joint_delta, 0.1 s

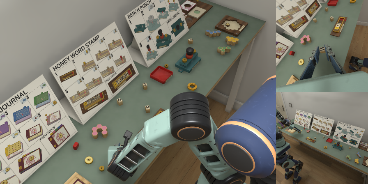R joints -59 20 -26 138 114 -43 145, 414 14 94, 44 -59 -68, -81 -59 -1, 23. Torso joints 336. Base. Camera -57 591 1175, 40 -57 -72, -82 -58 1

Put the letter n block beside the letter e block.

R499494501499504492494490 B500500500
